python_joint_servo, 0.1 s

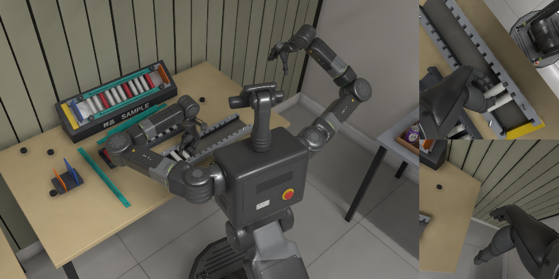R joints 120 71 -71 105 -94 94 -147, 473 -368 267, 0 0 -100, 100 0 0, 96, tips 15 -12 123, 21 106 124, 4 106 125, -13 107 122, -28 104 102. L joints 93 34 -79 117 90 -100 4, 374 131 43, -14 60 -79, -16 77 62, 14, tips 15 -32 124, 23 -62 125, 7 -61 125, -10 -42 56, -22 -42 51. Torso joints 186. Base. Camera -657 584 1260, 61 -34 -71, -46 -89 3
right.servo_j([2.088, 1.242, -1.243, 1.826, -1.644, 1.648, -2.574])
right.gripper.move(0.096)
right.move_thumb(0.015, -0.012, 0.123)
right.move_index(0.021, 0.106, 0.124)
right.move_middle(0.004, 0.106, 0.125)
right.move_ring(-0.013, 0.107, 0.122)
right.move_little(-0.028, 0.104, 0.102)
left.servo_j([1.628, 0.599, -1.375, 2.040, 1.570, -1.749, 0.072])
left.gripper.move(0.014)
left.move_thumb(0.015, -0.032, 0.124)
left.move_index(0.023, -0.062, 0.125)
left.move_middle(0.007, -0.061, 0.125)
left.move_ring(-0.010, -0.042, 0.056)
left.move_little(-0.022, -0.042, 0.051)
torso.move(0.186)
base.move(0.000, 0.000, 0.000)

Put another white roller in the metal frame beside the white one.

left.servo_j([1.613, 0.604, -1.380, 2.039, 1.558, -1.736, 0.056])
left.gripper.move(0.000)
left.move_thumb(0.015, -0.043, 0.121)
left.move_index(0.023, -0.058, 0.124)
left.move_middle(0.006, -0.055, 0.123)
left.move_ring(-0.011, -0.042, 0.056)
left.move_little(-0.021, -0.042, 0.051)
